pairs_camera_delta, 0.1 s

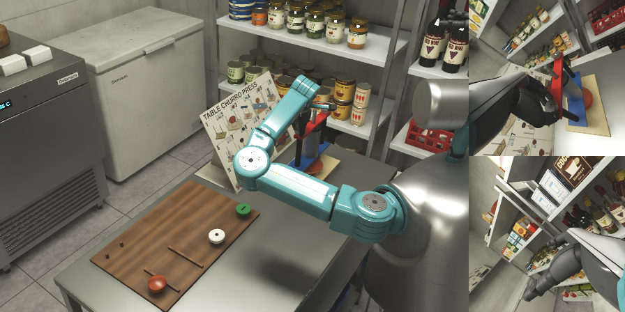R 653 -420 1325, -81 -37 46, 58 -46 67, 96, tips 15 -12 123, 21 106 124, 4 106 125. L 215 -86 1400, 0 80 59, -6 59 -80, 27, tips 16 -25 124, 23 -69 125, 5 -65 125. Base. Camera 991, 0 -81 -59

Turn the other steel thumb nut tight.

R: position x=+0 y=+0 z=+0 | L: position x=+0 y=+0 z=-1 rotation rx=-0.1 ry=+0.0 rz=+0.0 grip=+22 thumb thumb_x=+0 thumb_y=+13 thumb_z=+0 index index_x=+0 index_y=-12 index_z=+0 middle middle_x=+1 middle_y=-18 middle_z=+0 | base forward=+0 left=+0 turn_left=+0.0
